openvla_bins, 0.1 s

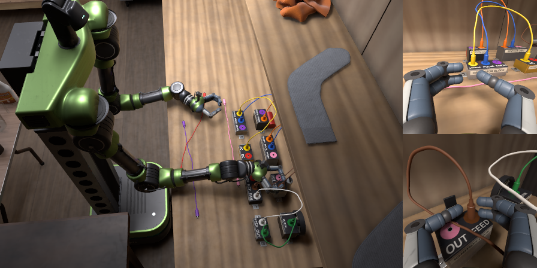R 341 208 1315, 86 48 -18, -50 68 -54, 23, tips 0 -20 130, 12 19 131, -12 21 131. L 98 -134 1571, 99 10 -4, -11 85 -51, 21, tips 0 20 130, 12 -19 131, -12 -18 131. Base. Camera 1284, 0 -57 -82

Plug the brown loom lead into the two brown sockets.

126 126 128 128 128 128 44 128 128 128 128 128 128 128 127 128 128 128 128 128 128 128 42 128 128 128 128 128 128 128 128 128 128 128 128
